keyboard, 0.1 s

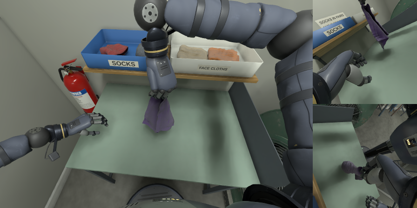R 15 309 306, -18 93 33, 46 38 -81, 0, tips 16 40 124, 21 52 126, 5 48 125, -13 47 122, -27 48 109. L -263 547 286, 43 86 27, -68 50 -53, 42, tips 15 -18 125, 21 -75 125, 4 -76 125, -12 -76 122, -27 -78 109. Base. Head -6 52. Camera 1489, 0 78 62, 100 0 0

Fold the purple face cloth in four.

R> f1 L> d5 r1 w2 k3 l2 z9
